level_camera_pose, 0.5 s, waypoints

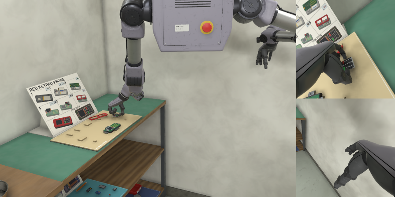R 631 303 1554, 0 100 0, 6 0 100, 96, tips 15 -12 123, 26 105 124, 5 106 125, -16 106 122, -40 102 103. L -215 631 1663, 0 100 0, 96 0 -28, 20, tips 16 -22 108, 23 -71 110, 5 -44 74, -11 -40 66, -27 -38 59. Base. Camera 648, -1 30 95, 100 2 0
R658576639500600500506500600096t500500500i500500500m500500500r500500500l500500500 L446658666500600500596500472020t500500500i500500500m500500500r500500500l500500500 B500500500

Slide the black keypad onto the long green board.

R658576638 L446658666500600500596500472016t500498500i500506499r500500499l500500499
